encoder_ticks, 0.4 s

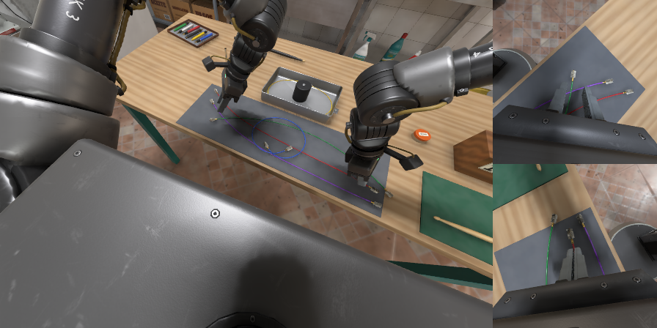R joints 116 6 -129 121 -72 20 119, 400 -226 33, -14 -45 -88, -95 30 0, 2. L joints 120 10 -137 102 -74 30 103, 481 273 72, -21 42 -88, 89 46 1, 30. Torso joints 614. Base. Camera 109 24 486, 42 17 -89, 38 -92 0
3362,2121,578,3424,1232,2281,3405,2,3410,2164,487,3208,1207,2388,3216,30,614,0,0,2048

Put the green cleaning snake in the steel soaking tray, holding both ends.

3338,2120,569,3417,1235,2258,3408,0,3410,2164,487,3209,1207,2388,3216,30,614,0,0,2048
